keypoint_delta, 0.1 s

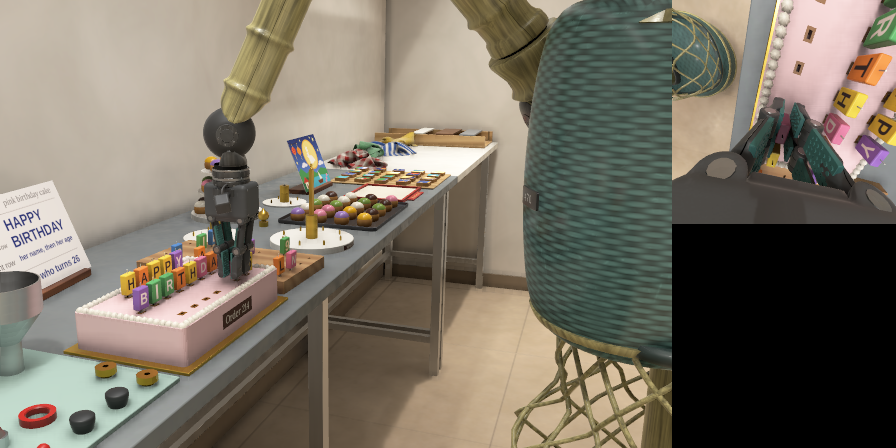R -179 350 1146, 0 100 0, -94 0 35, 11. Base. Camera 447, 0 23 97, 100 0 0

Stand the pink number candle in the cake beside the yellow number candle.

R500502500520500493479500508 B500500500
